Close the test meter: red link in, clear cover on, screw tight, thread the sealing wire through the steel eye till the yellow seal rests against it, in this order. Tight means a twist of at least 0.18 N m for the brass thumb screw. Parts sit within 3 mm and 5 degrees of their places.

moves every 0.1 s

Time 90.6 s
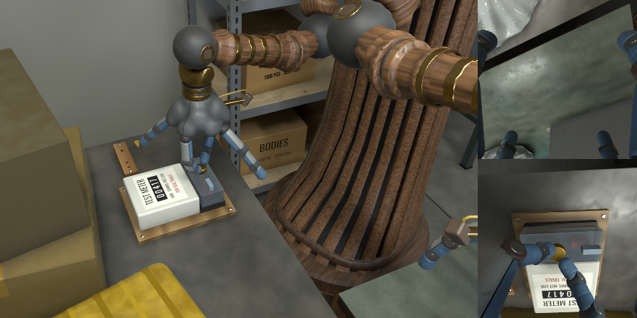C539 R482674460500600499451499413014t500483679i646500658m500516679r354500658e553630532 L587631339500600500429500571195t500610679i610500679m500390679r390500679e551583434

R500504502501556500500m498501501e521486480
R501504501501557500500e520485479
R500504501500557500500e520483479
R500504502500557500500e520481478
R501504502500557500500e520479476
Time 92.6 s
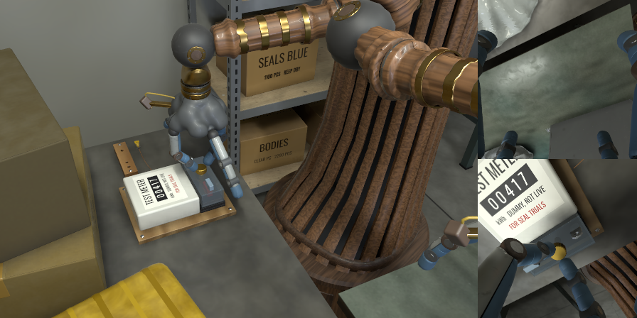C539 R482672460500600500582500557016t500483679i646500658m499518680r354500658e580585491 L587631338500600500429500571195t500610679i610500679m500390679r390500679e551583434

Rm500499500
hold
Rt500501500
R500500501500486500500m501500499
R500500501499465500500
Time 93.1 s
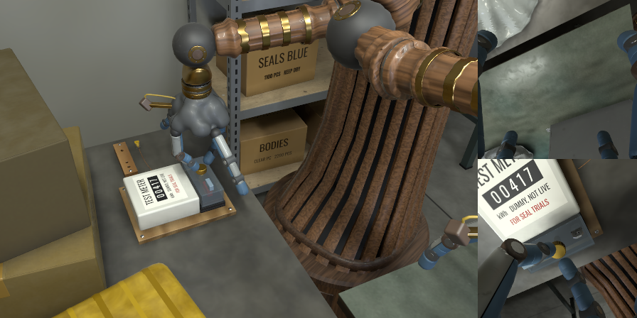C539 R482672460500600500572500569014t500484679i646500658m500517679r354500658e580586492 L587631338500600500429500571195t500610679i610500679m500390679r390500679e551583434

R500500501499453500500
R500499502500450500500
R500499502500449500500
R500500501499448500500
R499500501499447500500e490524516
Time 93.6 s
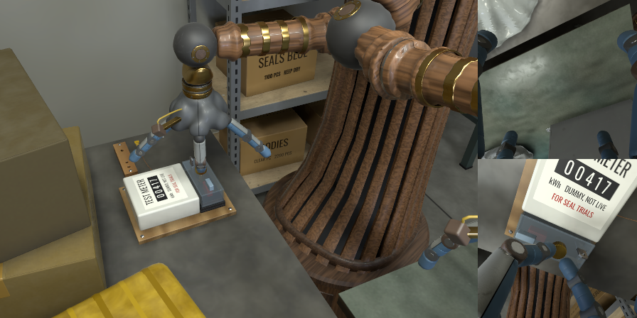C539 R482672460500600500483500599014t500484679i646500658m500517679r354500658e578600502 L587631339500600500429500571195t500610679i610500679m500390679r390500679e551583434

R499500502499447500500
R500500501500447500500
R500500501500446500500
R500500501500445499500
R500500502499444499500
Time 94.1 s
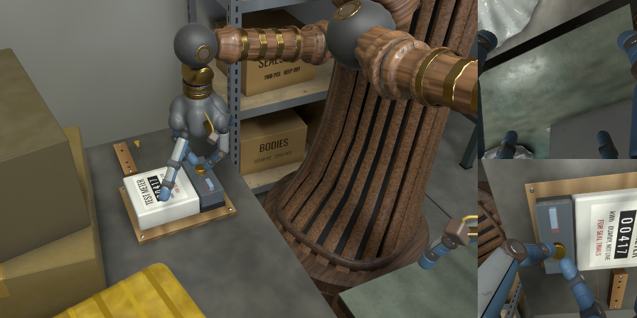C539 R482672460499600500406499535014t500484679i646500658m500517679r354500658e571615513 L587631339500600500429500571195t500610679i610500679m500390679r390500679e551583434

R500500502499444499500
R499499502500444499500e478518518
R499499502500445500500
R500500501499445500500
R500500501499444499500e478513515
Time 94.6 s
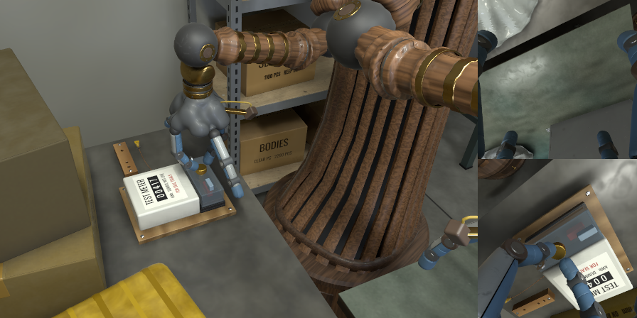C539 R482672460499600500425500434014t500484679i646500658m500517679r354500658e560626526 L587631338500600500429500571195t500610679i610500679m500390679r390500679e551583434

R499500501500445499500
R500500502500447500500
R500500502499447500500e483507511
R500499501499447499500
R500499501500448500500
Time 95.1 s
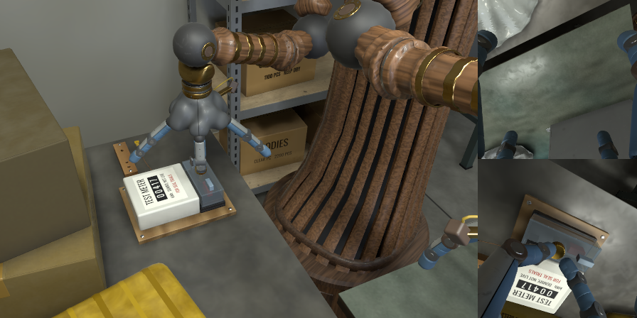C539 R482672460500600500518500402014t500484679i646500658m500517679r354500658e550632534 L587631339500600500429500571195t500610679i610500679m500390679r390500679e551583434

R499500502500449500500
R500499502500450500500e489503505
R500499501499450500500
R500499501499449500500
R499500502500449500500
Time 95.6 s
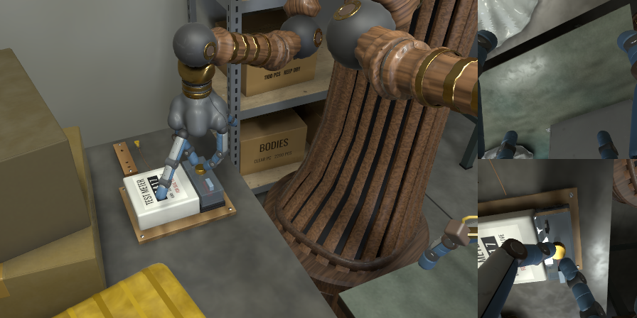C539 R482672460500600500591500460014t500484679i646500658m500517679r354500658e542634539 L587631338500600500429500571195t500610679i610500679m500390679r390500679e551583434

R500499501500450500500e492500501
R500499501500451500500
R501500501499453500500
R500503502500470500500
R500505502500490500500
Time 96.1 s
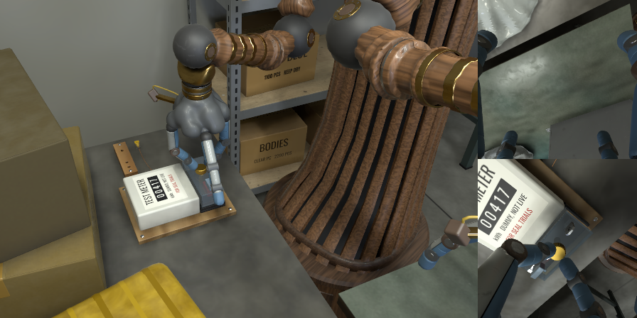C539 R482673460500600500595500532014t500484679i646500658m500517679r354500658e538635542 L587631339500600500429500571195t500610679i610500679m500390679r390500679e551583434

R500505501
R500504501499503500500t500499500
R500504501500519500500
R500504501500538500500t500499500m499500501e507498493
R500504501500548500500e510497492
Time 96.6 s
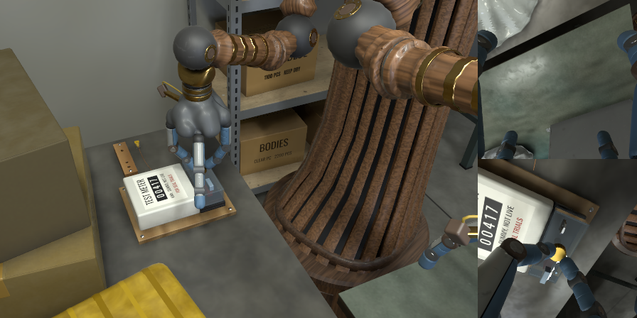C539 R482674460500600500600500496013t500483679i646500658m502516678r354500658e540635541 L587631339500600500429500571195t500610679i610500679m500390679r390500679e552583434

R500504501500551500500e509497492
R500504502500552500500m497501501e509497492
R500504502500553500500m497501502
R500504502500553500500
R500504502500552499500m497502502
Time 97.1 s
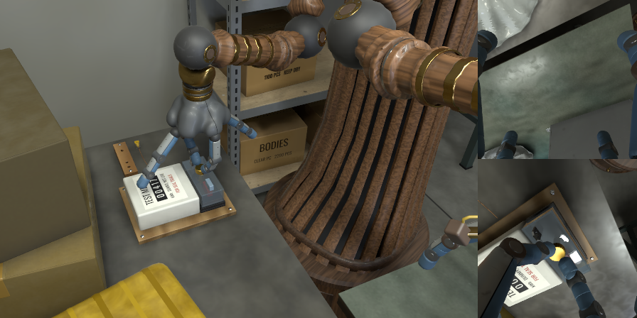C539 R482674460500600499552500415013t500483679i646500658m501515679r354500658e545634538 L587631339500600500429500571195t500610679i610500679m500390679r390500679e551583434

R499504502500552499500e512495488
R499504502501553500500e515493486
R500504502501554500500m497503501e515493487
R500504502500554500500m497503502e515492486
R500504502500554500500m498504502e517491485
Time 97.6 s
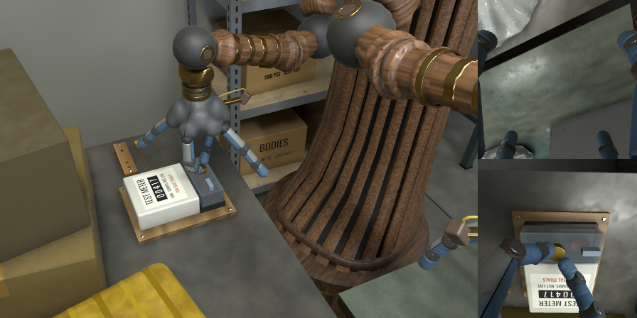C539 R482674459500600499457499410013t500483679i646500658m500516679r354500658e553631532 L587631339500600500429500571195t500610679i610500679m500390679r390500679e551583434

R500504502501555500500e518488482
R500504502501557500500e519486480
R501504502500557500500m498504502e520484479
R501504502500557500500
R501504502501557499500m499504502
